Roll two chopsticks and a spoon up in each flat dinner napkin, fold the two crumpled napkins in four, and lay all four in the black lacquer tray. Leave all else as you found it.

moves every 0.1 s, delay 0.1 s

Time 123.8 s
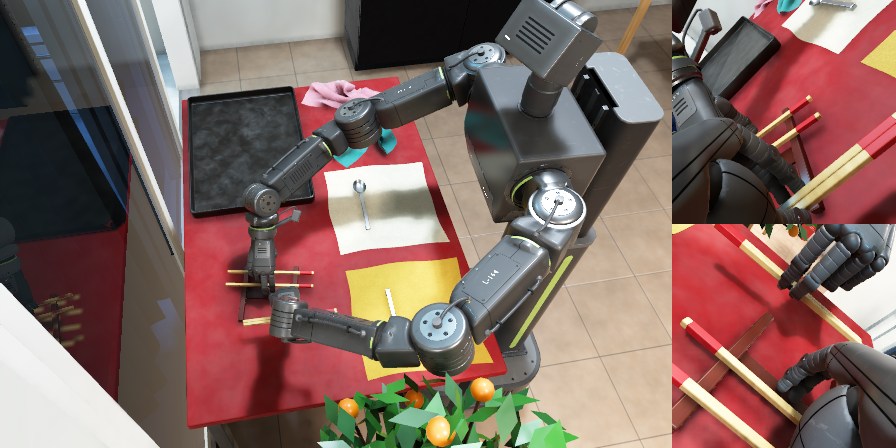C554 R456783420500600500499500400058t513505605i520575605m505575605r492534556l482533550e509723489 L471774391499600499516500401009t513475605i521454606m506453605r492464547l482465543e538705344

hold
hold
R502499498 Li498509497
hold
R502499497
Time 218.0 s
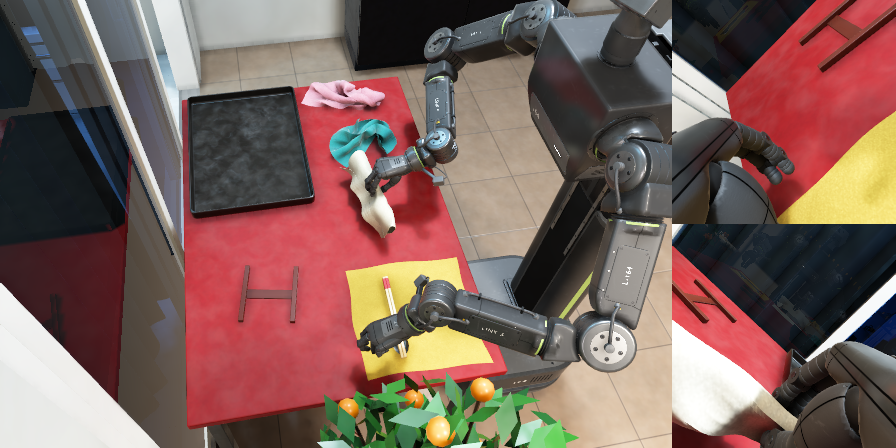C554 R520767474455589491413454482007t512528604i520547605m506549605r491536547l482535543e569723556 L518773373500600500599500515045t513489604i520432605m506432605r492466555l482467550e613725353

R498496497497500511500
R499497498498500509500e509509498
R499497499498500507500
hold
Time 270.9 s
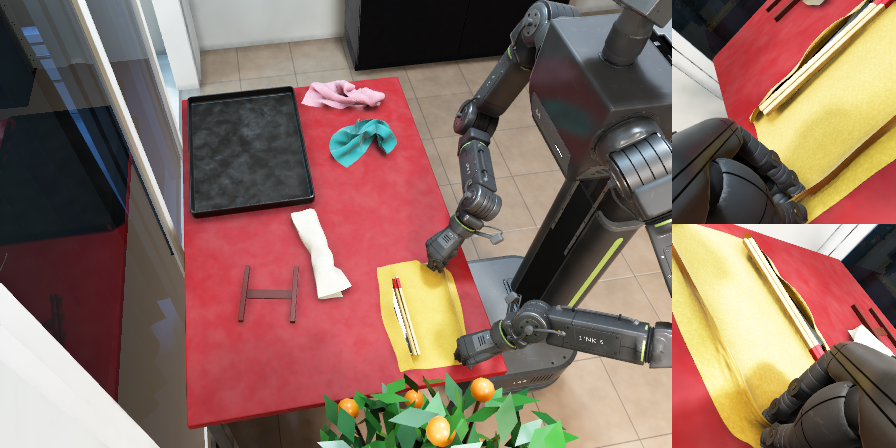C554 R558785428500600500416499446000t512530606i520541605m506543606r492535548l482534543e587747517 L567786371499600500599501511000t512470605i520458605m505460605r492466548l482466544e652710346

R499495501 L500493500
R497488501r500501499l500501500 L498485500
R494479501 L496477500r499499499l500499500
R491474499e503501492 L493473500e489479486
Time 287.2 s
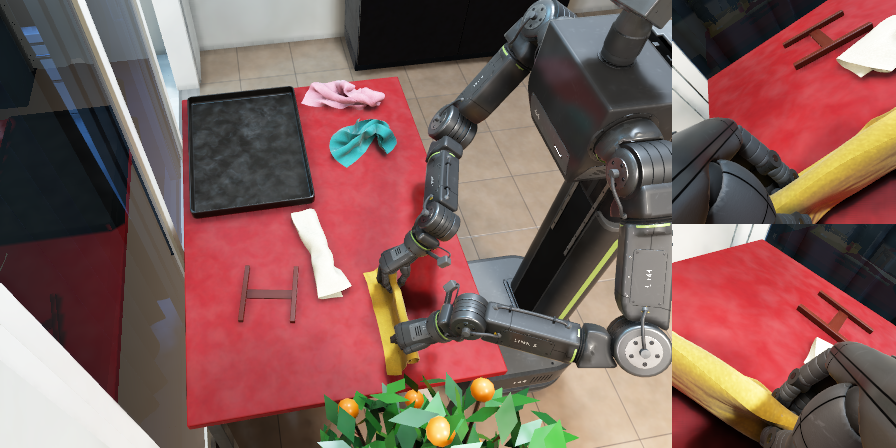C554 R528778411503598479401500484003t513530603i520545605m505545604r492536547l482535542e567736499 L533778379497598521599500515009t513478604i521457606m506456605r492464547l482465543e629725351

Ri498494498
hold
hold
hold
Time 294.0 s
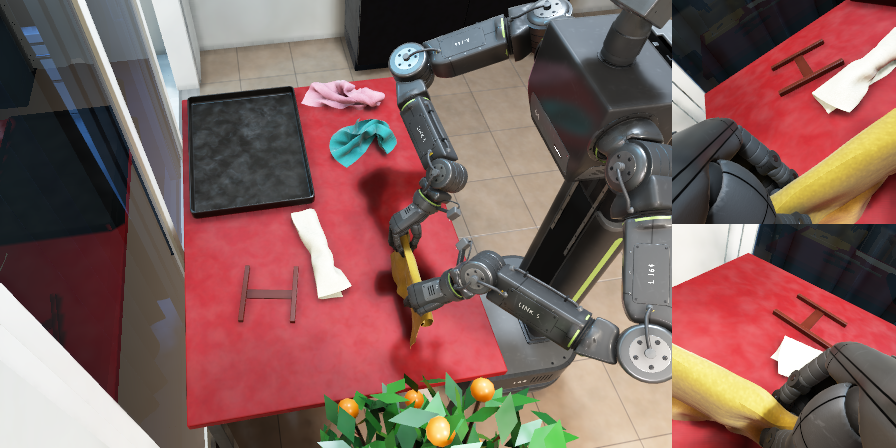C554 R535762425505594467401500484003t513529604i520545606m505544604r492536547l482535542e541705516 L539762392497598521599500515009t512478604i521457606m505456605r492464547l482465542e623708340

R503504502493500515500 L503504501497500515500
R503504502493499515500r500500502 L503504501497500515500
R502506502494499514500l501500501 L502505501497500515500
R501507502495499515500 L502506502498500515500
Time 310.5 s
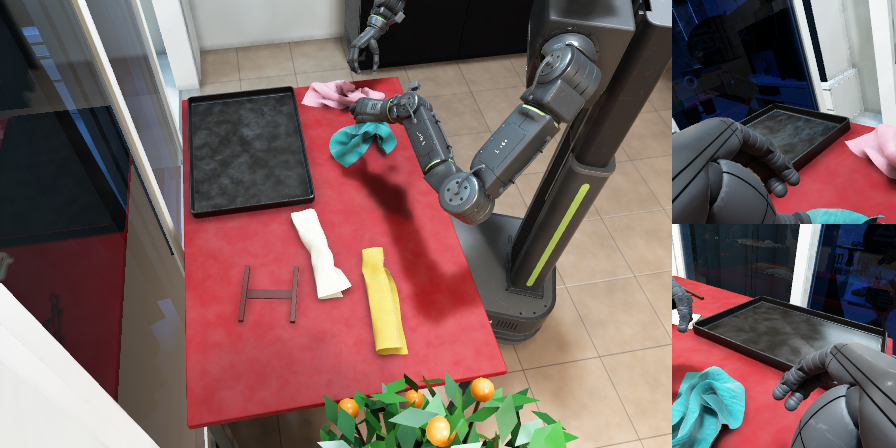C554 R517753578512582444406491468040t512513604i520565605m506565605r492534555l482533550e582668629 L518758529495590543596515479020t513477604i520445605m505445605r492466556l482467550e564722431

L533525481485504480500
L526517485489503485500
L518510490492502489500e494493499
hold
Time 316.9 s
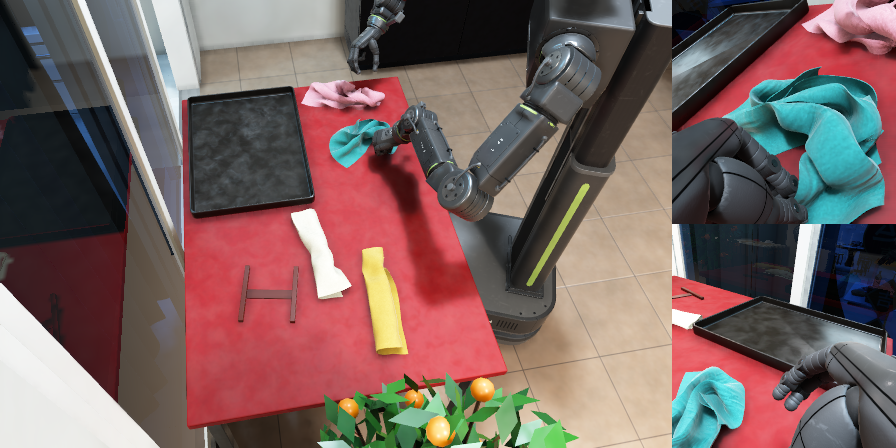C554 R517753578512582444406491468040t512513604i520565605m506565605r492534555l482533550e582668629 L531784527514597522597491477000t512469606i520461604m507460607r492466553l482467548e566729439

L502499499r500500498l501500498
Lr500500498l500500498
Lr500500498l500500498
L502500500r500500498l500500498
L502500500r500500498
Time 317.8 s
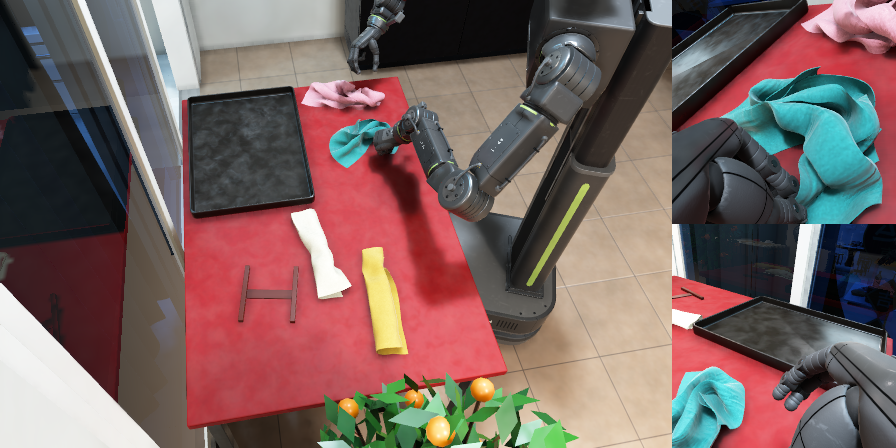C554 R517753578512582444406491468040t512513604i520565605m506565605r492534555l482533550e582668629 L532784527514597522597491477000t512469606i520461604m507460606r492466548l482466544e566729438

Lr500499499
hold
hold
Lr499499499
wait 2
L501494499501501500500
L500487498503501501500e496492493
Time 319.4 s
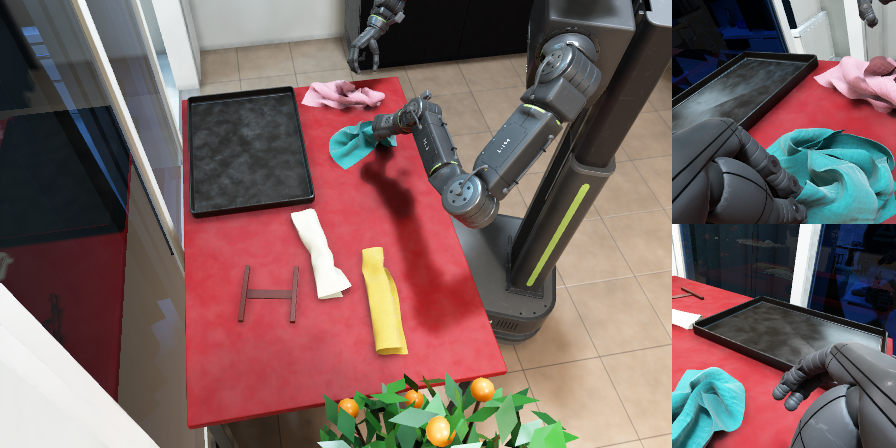C554 R517753578512582444406491468040t512513604i520565605m506565605r492534555l482533550e582668629 L528761522509593535595503469000t512469606i520461604m507460606r491464547l482465543e565717425

L489461486506506506500
L488461485506506506500e500472479
L488461485506506506500e501471479
L488462485506506506500e502471481
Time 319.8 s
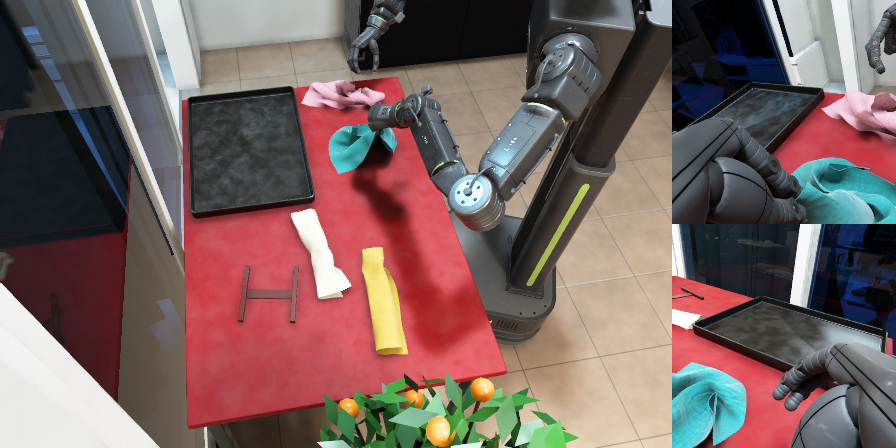C554 R517753578512582444406491468040t512513604i520565605m506565605r492534555l482533550e582668629 L524748517505591540592512462000t512469606i520461604m507460606r491464547l482465543e565708418

L488462486506506506500e504473482
L488461486506505507500e505474483
L489460487506505507500
L490460488506505507500
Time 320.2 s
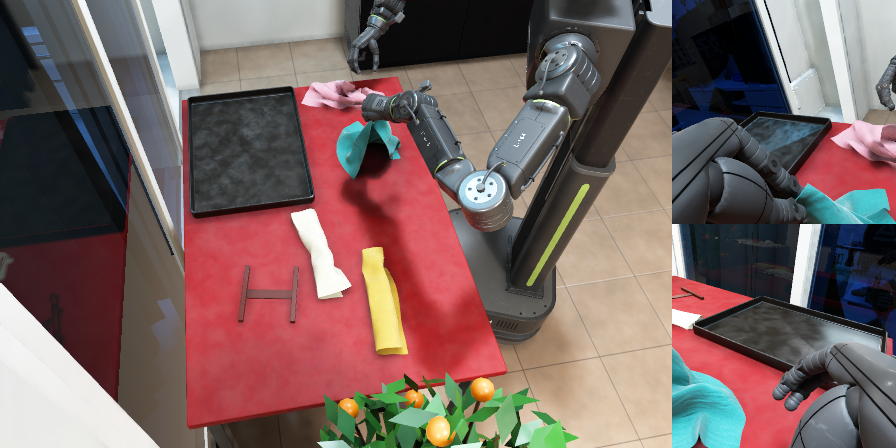C554 R517753578512582444406491468040t512513604i520565605m506565605r492534555l482533550e582668629 L519734513501589546588521458000t512469606i520461604m507460606r491464547l482465543e566699411

L490459490507506506500
L491459491507506506500
L491459491507506507500
L492459491507505507500
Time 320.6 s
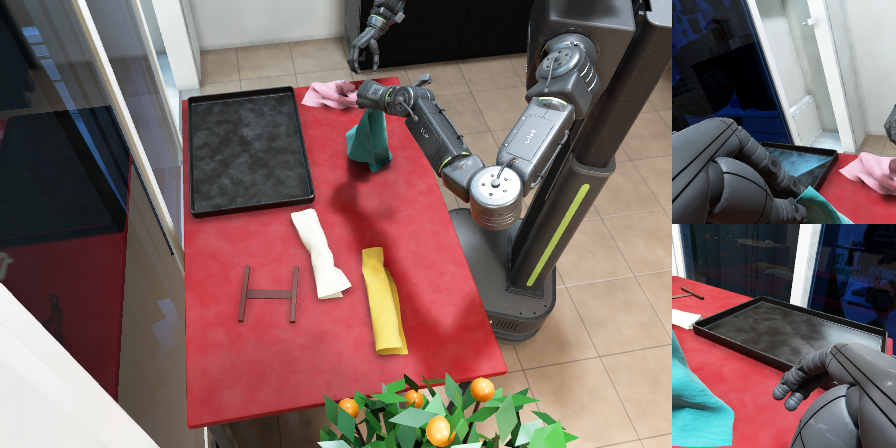C554 R517753578512582444406491468040t512513604i520565605m506565605r492534555l482533550e582668629 L515720510498585553583531454000t511469606i520461604m507460606r491464547l482465543e569691407

L492459492507505507500
L492459493508506507500
L492459493508506507500
L493460493508505507500
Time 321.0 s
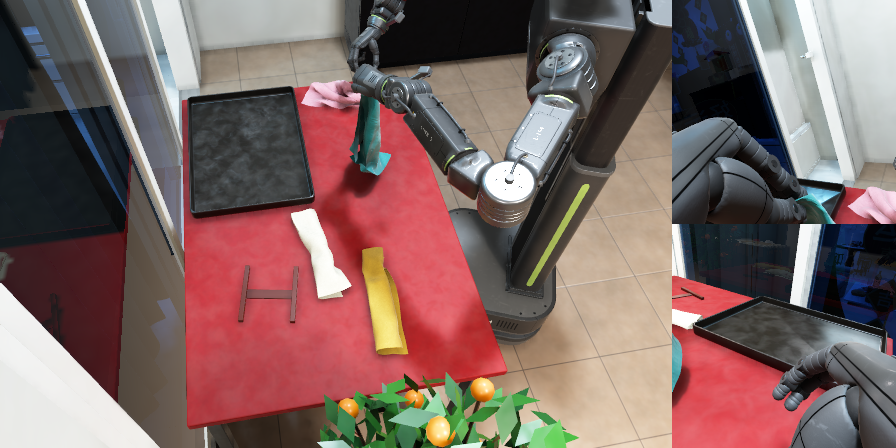C554 R517753578512582444406491468040t512513604i520565605m506565605r492534555l482533550e582668629 L512706507495579561577542452000t511469606i520462604m507460606r491464547l482465543e571685405

L494462494507505506500
L495465495506504506500
L496468496506504505500
L497472497505503505500
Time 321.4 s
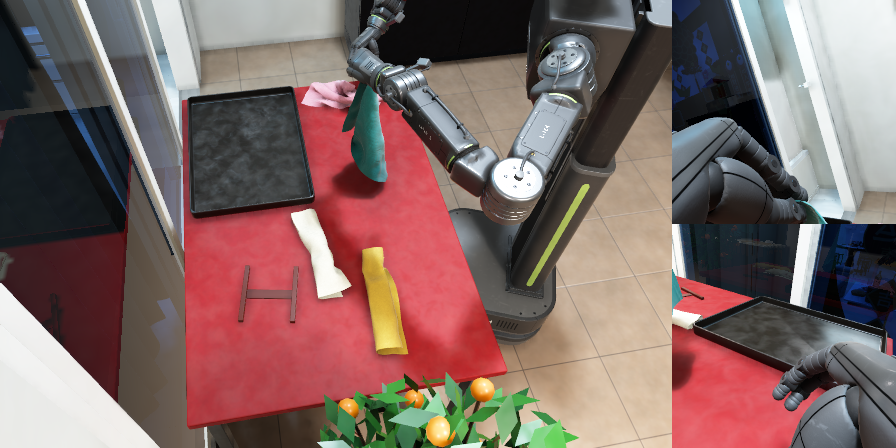C554 R517753578512582444406491468040t512513604i520565605m506565605r492534555l482533550e582668629 L510693505493574567571551451000t511469606i519462604m507460606r491464547l482465543e572682404

L498477498505503504500
L498480498504503504500
L499485499
L499488499502502502500
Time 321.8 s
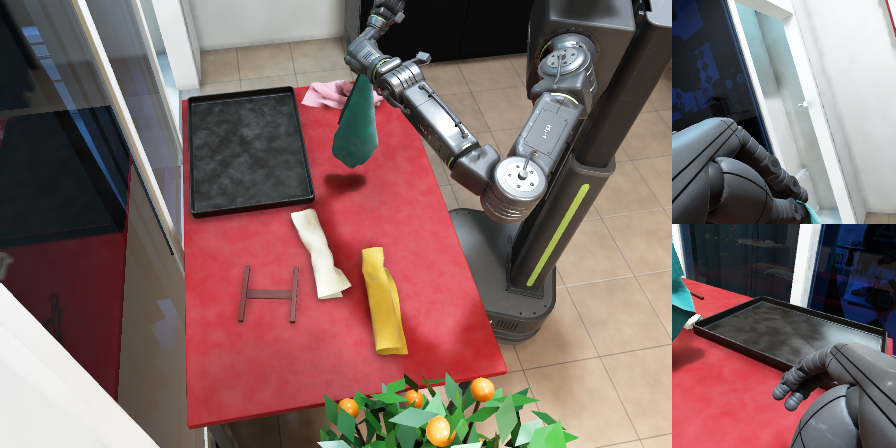C554 R517753578512582444406491468040t512513604i520565605m506565605r492534555l482533550e582668629 L508686505492570571567556452000t511469606i519462604m507460606r491464547l482465543e572682404

hold
hold
hold
hold
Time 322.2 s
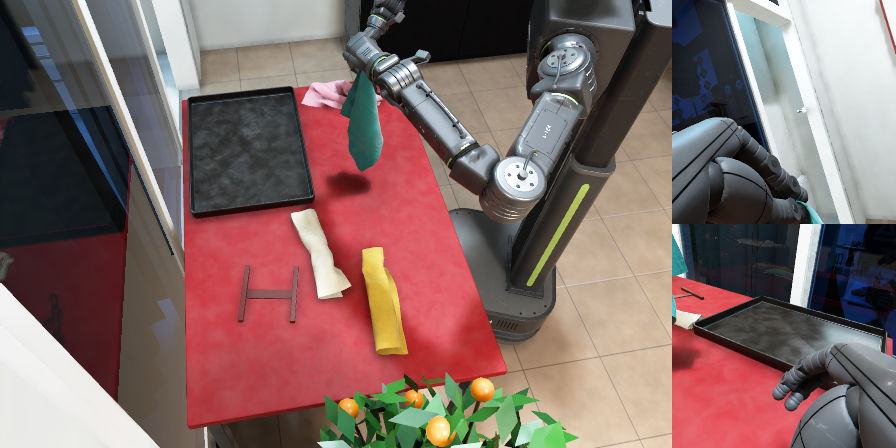C554 R517753578512582444406491468040t512513604i520565605m506565605r492534555l482533550e582668629 L508685504492570571566557451000t511469606i519462604m507460606r491464547l482465543e572682404

hold
hold
L502499501
hold
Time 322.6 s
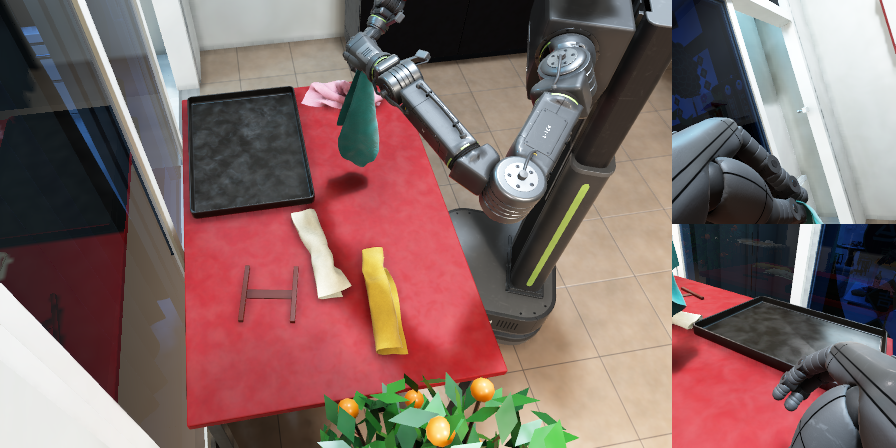C554 R517753578512582444406491468040t512513604i520565605m506565605r492534555l482533550e582668629 L508685504492569572566557451000t511469606i519462604m507460606r491464547l482465543e572682404

hold
hold
hold
hold
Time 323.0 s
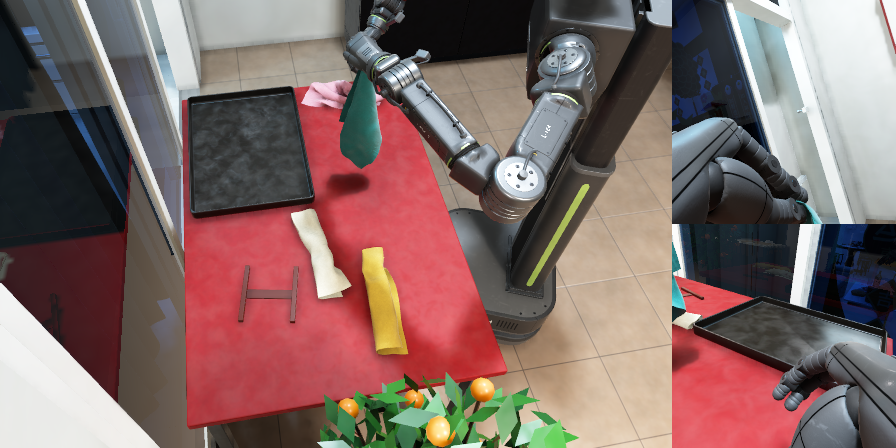C554 R517753578512582444406491468040t512513604i520565605m506565605r492534555l482533550e582668629 L508685505492569572566557451000t511469606i519462604m507460606r491464547l482465543e572682404

hold
hold
hold
hold
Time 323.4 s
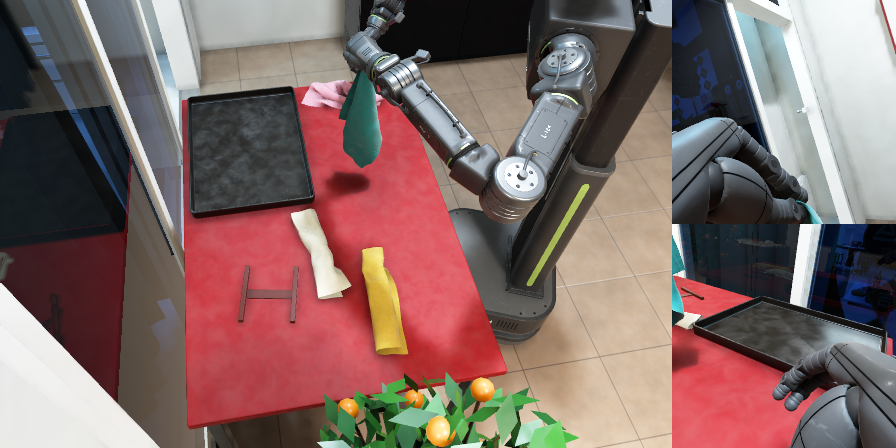C554 R517753578512582444406491468040t512513604i520565605m506565605r492534555l482533550e582668629 L508685505492569572566557451000t511469606i519462604m507460606r491464547l482465543e572682404

hold
hold
hold
hold
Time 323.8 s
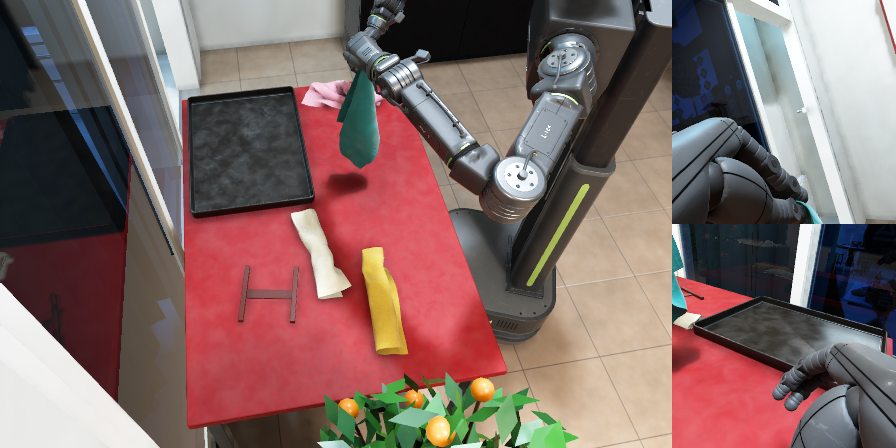C554 R517753578512582444406491468040t512513604i520565605m506565605r492534555l482533550e582668629 L508685505492569572566557451000t511469606i519462604m507460606r491464547l482465543e572682404

hold
hold
hold
R500499495499498500500t500504500i500498500m500498500 L502500500500502501500
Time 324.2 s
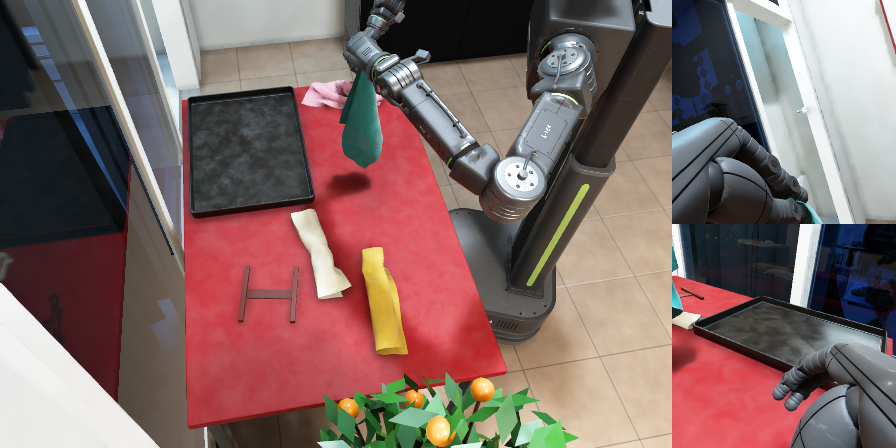C554 R517753578512582444406491468040t512513604i520565605m506565605r492534555l482533550e582668629 L508685505492569572566557451000t511469606i519462604m507460606r491464547l482465543e572682404

R497498489499497500500t501503500i500499500m500499500e493505494 L503501500499505501500
R495497483498495500500t501508499i500497500m500497499r500500499l500500499e491506491 L503502500499508502500e496503503
R492495479497493500500t500503500i500497500m500497500r500500501l501500500e490507490 L504503500498510503500
R491494476497492501500t500503500i500499500m500498500r500499500e489509489 L504503501499512504500
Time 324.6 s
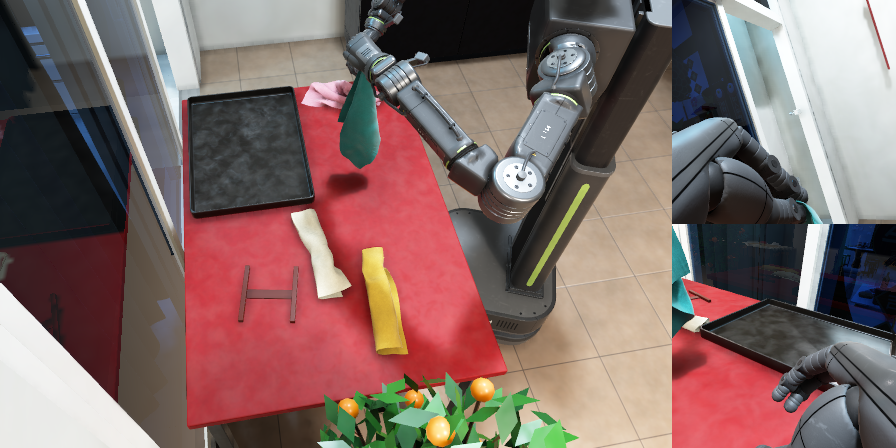C554 R515752573515581443407491463031t513519604i520562605m506562605r492534555l482533549e580669626 L509685505496570571561558446000t511469606i519462604m507460606r491464547l482465543e571683404

R491494475497492500500t500499501i500499501r500500501l500500501e486510486 L505502501499513504500
R492495475497492500500t500502500e487510486 L505503501499513504500
R491495476496492500500t500507499i500496500m500497500r500500499l500500499e488511486 L505502500499513503500
R491495475496492500500t500499500i500499500m500499501r500500499l501500500e487512485 L505502500499512504500
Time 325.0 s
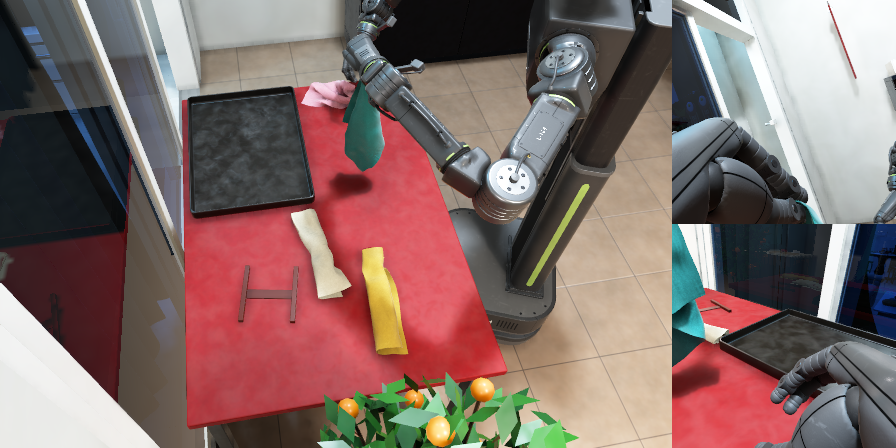C554 R512751564521578441412489455028t513521604i520561606m506561605r492534556l482533550e575672622 L510687505504571570549560437000t511469606i519462604m507460606r491464547l482465543e569686406

R491495475497492500500r500499500l501500500e488514484 L505503501499513504500e493508505
R491494475497492500500i500501500m500501500r500500501e488514483 L505503501499513504500e490511509
R491494475497492500500e489514483 L505503501499513504500
R491495476496492500500e489514481 L505503501499512504500
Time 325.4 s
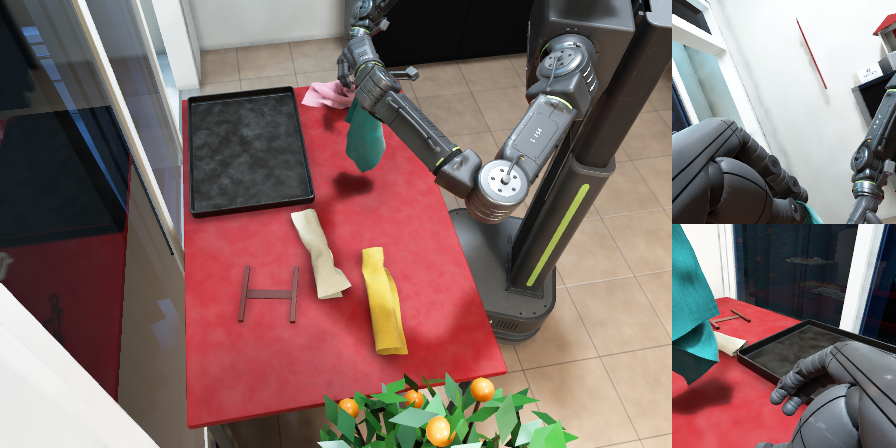C554 R509749555527576441416488446030t513518605i520561606m506561605r492534556l483533550e571676617 L512688505511572568536561430000t511469606i519462604m507460606r491464547l482465543e566689409

R491495476497492500500e487513478 L505503501499512504500
R491495475497492500500 L505502501500512504500
R492495475497492500500 L505502501500513503500
R491494475496492500500 L505503500500513503500
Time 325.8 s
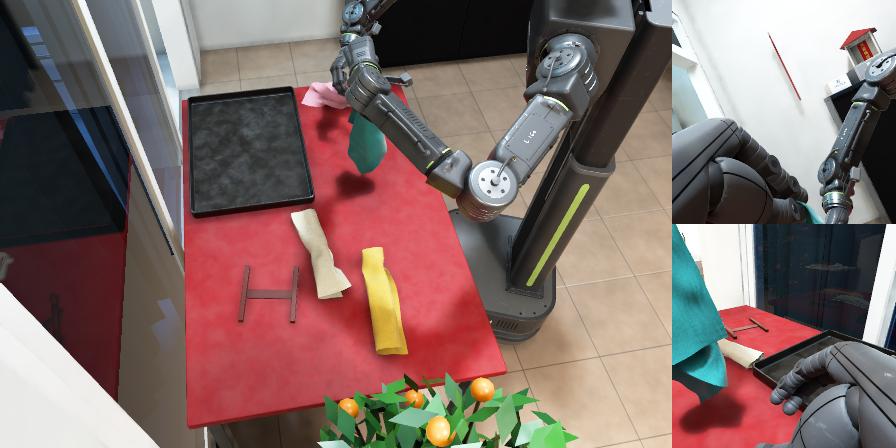C554 R505748547533574441422486439031t513518605i520561605m506561605r492534556l483533550e567680609 L513689505518573566523562425000t511469606i519462604m507460606r491464547l482465543e563692412

R491494476497492500500 L505503500501513504500
R492495476497492500500 L505502501501512504500
R493495478497493500500e491517471 L505502501501511504500
R494496481497494499500e493519472 L504502501500509503500
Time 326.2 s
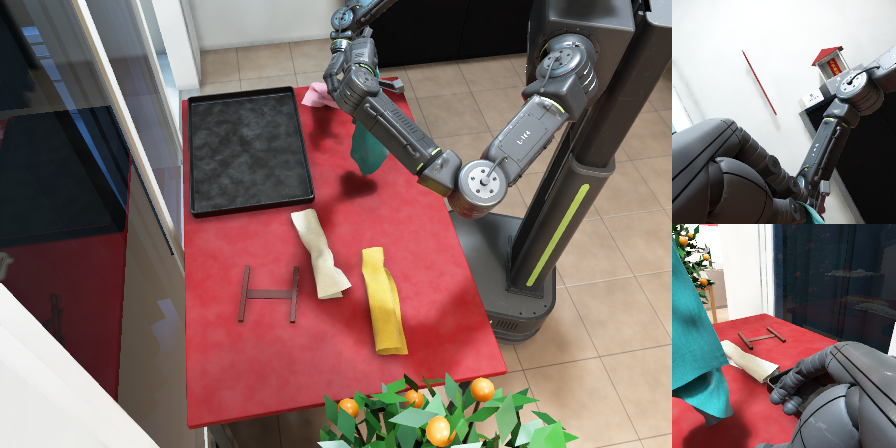C554 R502746538539572442428484432031t513518605i520561605m506561605r492534556l483533550e563684599 L515690504524573564509564423000t511469605i519462604m507460606r491464547l482465543e560694415

R495496484498495499500e494519474 L504501501500508502500
R497497488498496499500 L503501502500506502500
R498497491499497500500 L503500501500505501500
R500498495 L502500501500503501500
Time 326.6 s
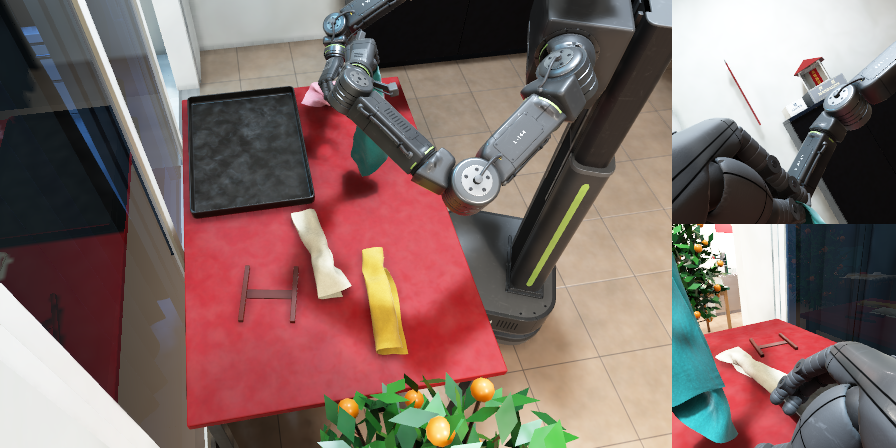C554 R500745534543570443432483429031t513518605i520561605m506561605r492534556l483533550e561689592 L516691504527574562501564423000t511469605i519462604m507460606r491464547l482465543e558695418

hold
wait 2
L502500501
hold
hold
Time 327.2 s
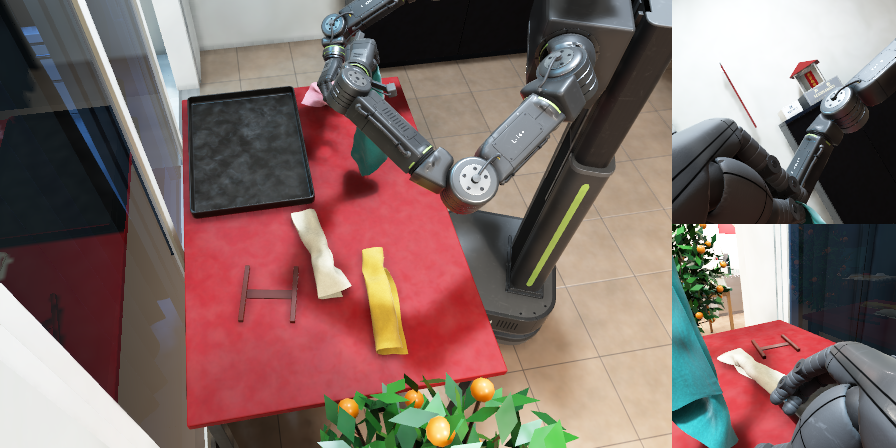C554 R500745533543570443432483428031t513518605i520561605m506561605r492534556l483533550e561689591 L516691504528574561500564423000t511469605i519462604m507460606r491464547l482465543e558696418

R503499501
hold
hold
hold
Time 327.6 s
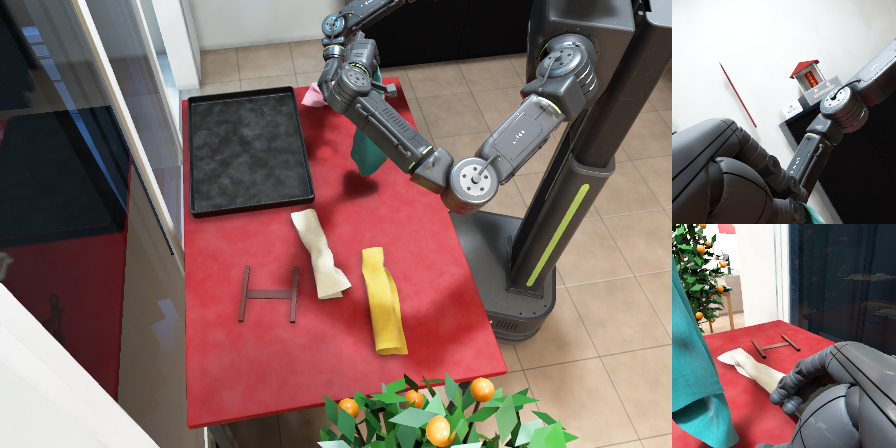C554 R500745533543570443432483428031t513518605i520561605m506561605r492534556l483533550e561689591 L516691504528574561500564423000t511469605i519462604m507460606r491464547l482465543e558696418

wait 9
R502495497500498499500t500502500i500499500
R503491492501495498500t500507499i500497499m500498499r500500499l500500499
R504488486501492496500t500503500i500497500m500498500l499500500
R505488483501491496500t500502500i500499500m500499500
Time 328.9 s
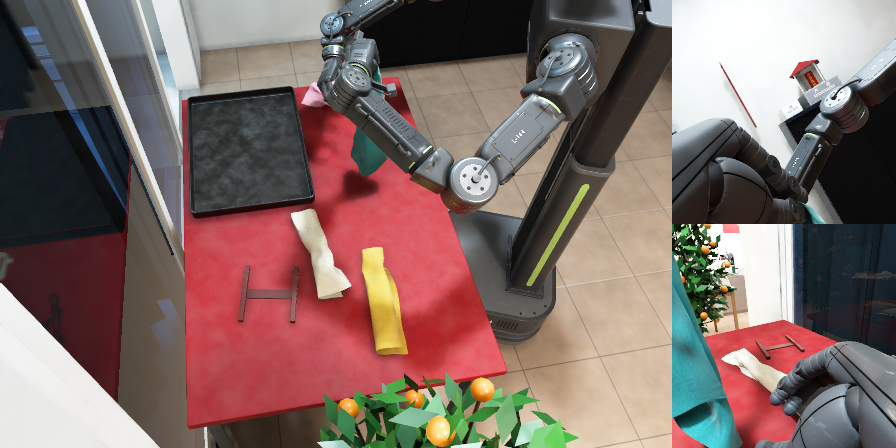C554 R500743531547569445435485425024t513522604i520558605m506560605r492534555l482533550e560689587 L516691505528574561500564423000t511469605i519462604m507460606r491464547l482465543e558696418

R506489481502491496500t500505499i500497500m500497500r500500499l500500499
R507491480502492496500t500500499i500499500m500500501r500500501l501500500
R510493480502493496500t500504499i500498500m500498500r500501500e502518451
R512495480501494497500t500497501i500501500m500499500r500500501l500500501e503512464
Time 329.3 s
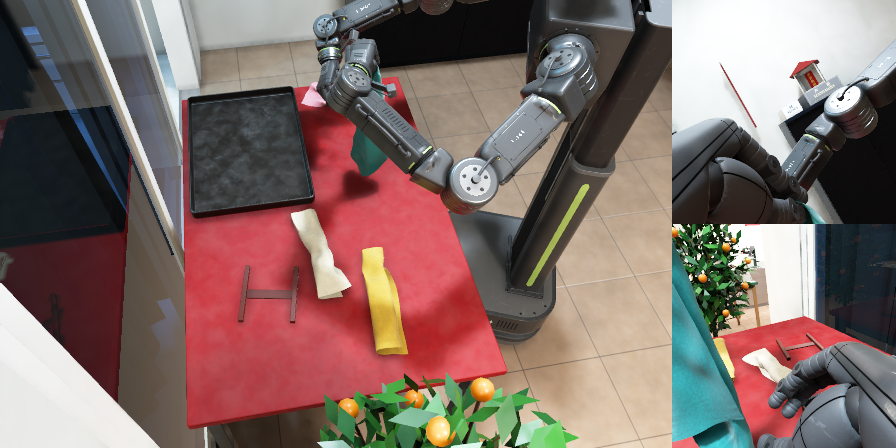C554 R501740524556568452443490419021t513524604i520557605m506558605r492534555l482533550e560693573 L516691504528574561500564423000t511469605i519462604m507460606r491464547l482465543e558696418

R513499481501496498500e501501491
R514501483e497493517
R516504486e497493529
R517506489e499497528
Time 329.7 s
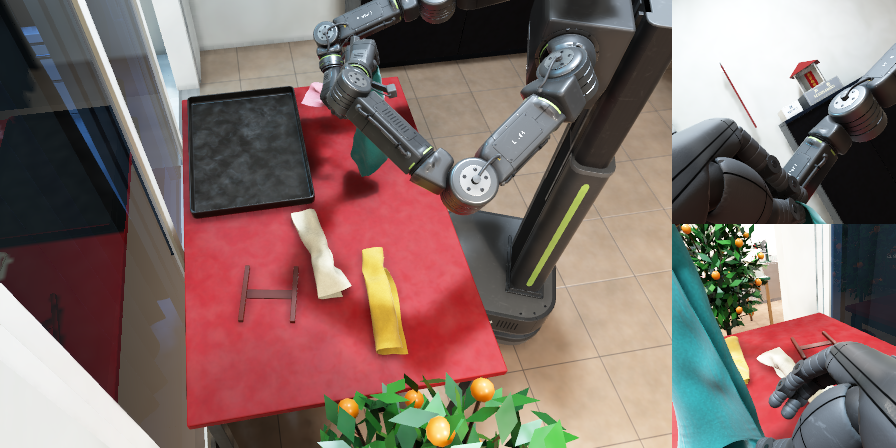C554 R505740518559567455445492417023t513522605i520557605m505557605r492534556l482533550e559692574 L516691504528574561500564423000t511469605i519462604m507460606r491464547l482465543e558695418

R517508491e500502521
R515508493e501505515
R512507495
R509505497
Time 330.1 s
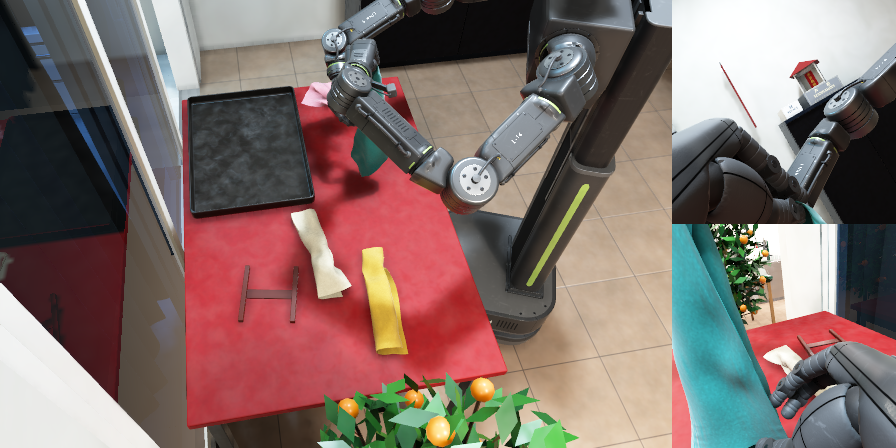C554 R510743514559567455445492417023t513522605i520557605m505557605r492534556l482533550e560693581 L516691504528574562500564423000t511469605i519462604m507460606r491464547l482465543e558696418

R506503499
hold
hold
hold
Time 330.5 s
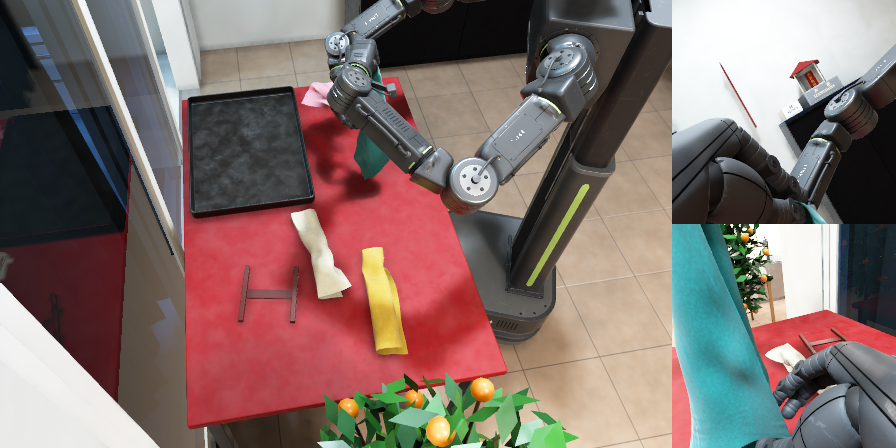C554 R511744514559567455445491417023t513522605i520557605m505557605r492534556l482533550e560693582 L516691504528574561500564423000t511469605i519462604m507460606r491464547l482465543e558696418

hold
hold
hold
hold
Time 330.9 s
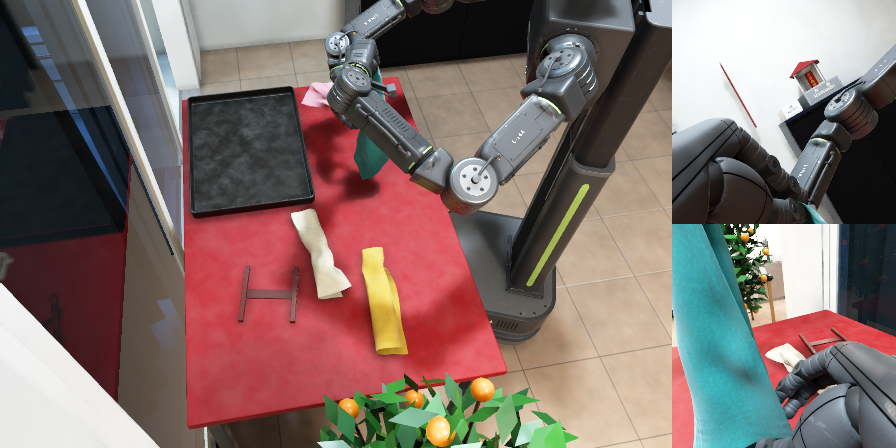C554 R511744514559567455445491417023t513522605i520557605m505557605r492534556l482533550e560693582 L516691504528574561500564423000t511469605i519462604m507460606r491464547l482465543e558696418

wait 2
Rt500501500
Rt500506500i500496500m500495500
hold
Rt500505500i500495500m500495500
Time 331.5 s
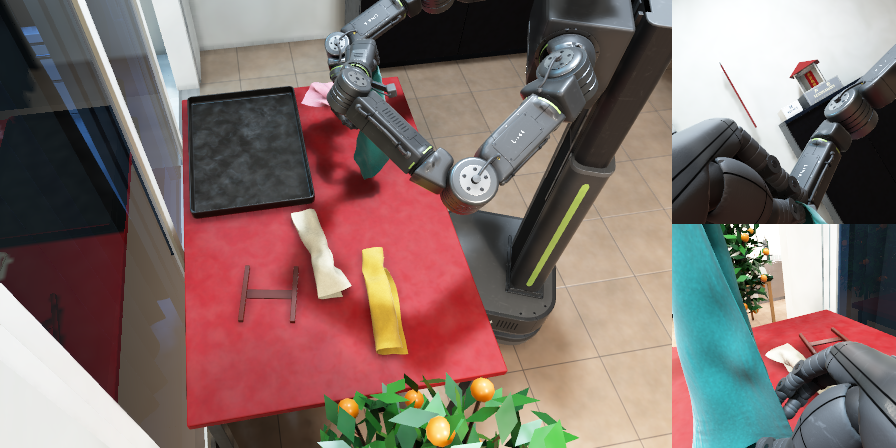C554 R511744514559567455445491417018t513525605i520556605m505555605r492534556l482533550e560693582 L516691504528574561500564423000t511469605i519462604m507460606r491464547l482465543e558696418

Rt500505500i500495500m500495500
Rt500505500i500495500m500495500
Rt500505500i500495500m500495500
Rt500505500i500495500m500495500
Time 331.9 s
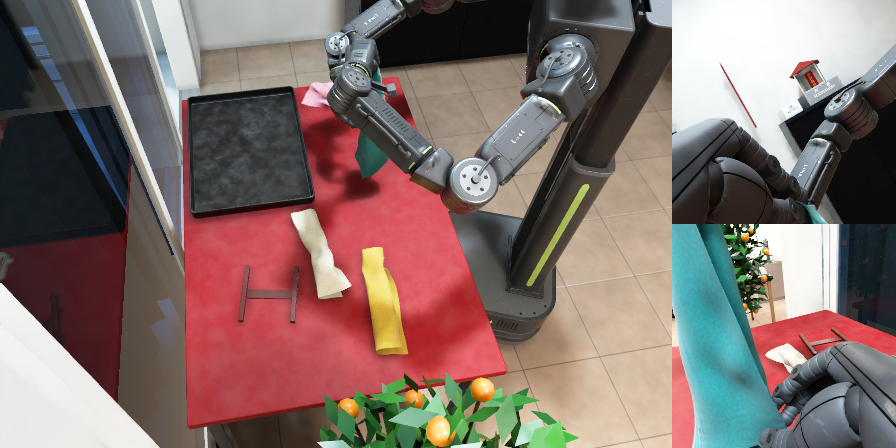C554 R511744514559567455445491417006t513531605i520550605m505549605r492534556l482533550e560693582 L516691504528574561500564423000t511469605i519462604m507460606r491464547l482465543e558696418

Rt500505500i500495500m500495500
Rt500506500i500495500m500495500
Rt500507500i500494500m500494500
Rt500507499i499494499m500494500
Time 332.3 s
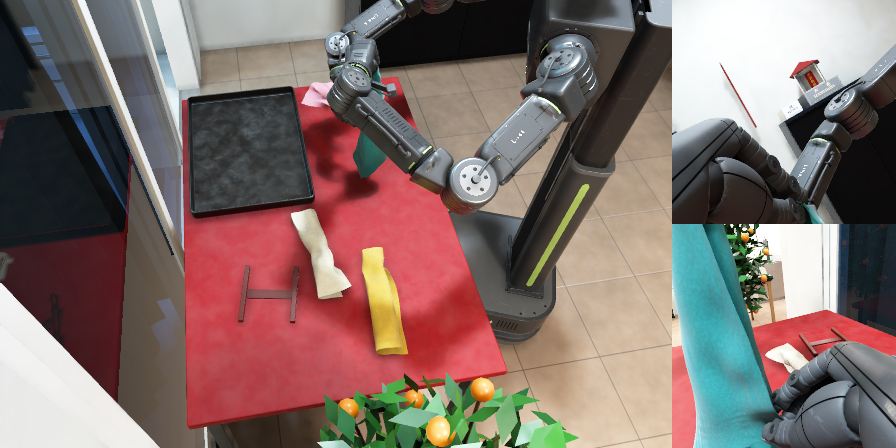C554 R511744514559567455445491417000t513534606i521545606m506544606r492534556l482533550e560693582 L516691504528574561500564423000t511469605i519462604m507460606r491464547l482465543e558696418

Rt500506498i499496498m499497498
Rt500514496i498494498m499493497r500500499l500500499
Rt501519494i498492497m499491495r500500497l500500498
Rt502521493i497492497m499490495l501500498
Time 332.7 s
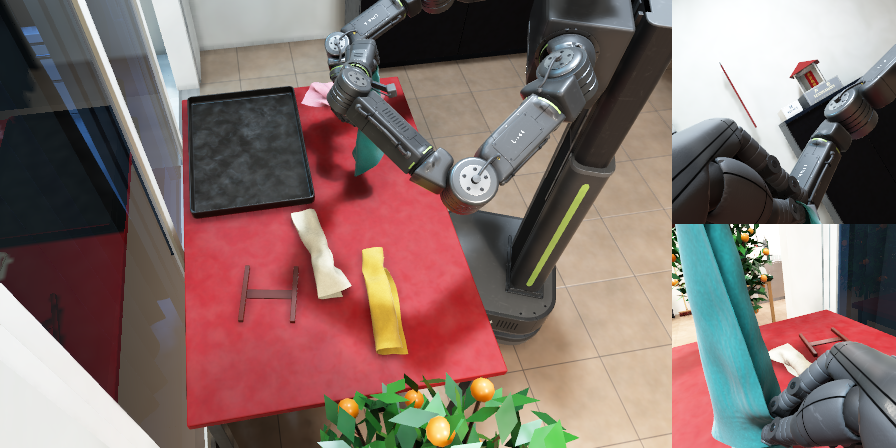C554 R511744514559567455445491417000t512533606i520542605m506542607r492534555l482533550e560693582 L516691504528574561500564423000t510469605i519462604m507460606r491464547l482465543e558696418

Rt502520493i497492497r500500497l501501498
Rl501501498
Rr500500498l500500498
Rr500500498l500500498
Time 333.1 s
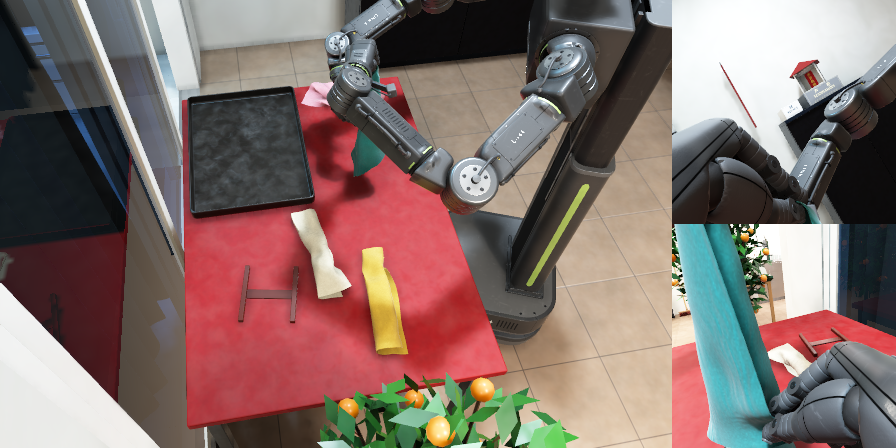C554 R511744514559567455445491417000t512534606i521542605m507542607r492534552l483534547e560693582 L516691504528574561500564423000t510469605i519462604m507460606r491464547l482465543e558696418

Rr500500498l500500498
Rr500500498
Rr500500498l500500498
Rr500501498
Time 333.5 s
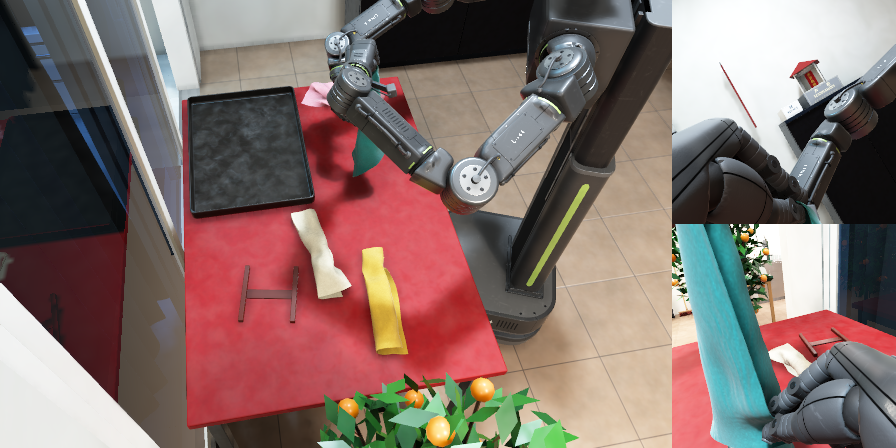C554 R511744514559567455445491417000t512534606i521542605m507542607r492533549l482534545e560693582 L516691504528574561500564423000t510469605i519462604m507460606r491464547l482465543e558696418

Rl500501499
R501497503500501501500l500501499 L501500501500498500500
R500495506500503502500r499501499 L500501500499495500500
R498491510501505505500l500501499 L498503499499491500500
